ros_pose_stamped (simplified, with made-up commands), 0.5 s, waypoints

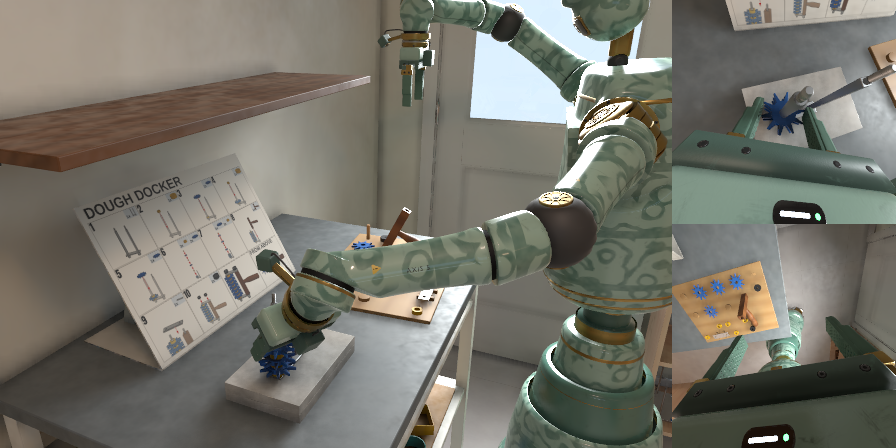R 495 -120 361, 0 0 -100, 0 -100 0, 110. L 520 596 87, 55 -33 -77, -51 -86 0, 55. Base. Camera 179 1216 552, 34 -87 -36, -93 -36 -1
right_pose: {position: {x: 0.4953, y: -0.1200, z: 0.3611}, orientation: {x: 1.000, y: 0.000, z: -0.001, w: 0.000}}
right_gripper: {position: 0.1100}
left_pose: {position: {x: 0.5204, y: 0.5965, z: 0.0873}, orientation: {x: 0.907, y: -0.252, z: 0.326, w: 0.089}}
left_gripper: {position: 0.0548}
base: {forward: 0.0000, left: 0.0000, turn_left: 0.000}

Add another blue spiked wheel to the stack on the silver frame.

right_pose: {position: {x: 0.4952, y: -0.1202, z: 0.3611}, orientation: {x: 1.000, y: 0.000, z: 0.000, w: 0.000}}
left_pose: {position: {x: 0.5206, y: 0.5962, z: 0.0860}, orientation: {x: 0.907, y: -0.251, z: 0.326, w: 0.089}}
left_gripper: {position: 0.0698}
base: {forward: -0.0001, left: 0.0000, turn_left: 0.000}
